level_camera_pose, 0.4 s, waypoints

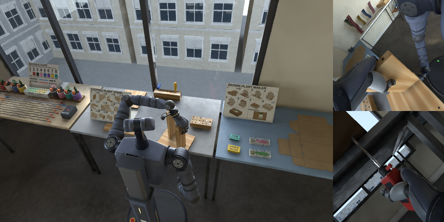R -14 1595 1112, -48 -7 88, 86 -26 45, 0, tips 23 33 125, 21 47 113, 6 33 95, -8 32 95, -26 44 104. L 16 1189 1072, 0 100 2, -78 -1 62, 10, tips 19 -30 124, 21 -56 125, 7 -54 125, -13 -52 122, -27 -52 109. Base. Camera 2225, -5 67 74, 100 8 0
R496899528452493588586474545000t500500500i500500500m500500500r500500500l500500500 L504797518500600502422499562010t500500500i500500500m500500500r500500500l500500500 B500500500

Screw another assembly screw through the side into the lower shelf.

R497898528452494587585473545000t497521495i499486492m501493483r502493490l510492494 L504803518499600501422499562000t505447465i499527484m498514492r501505498
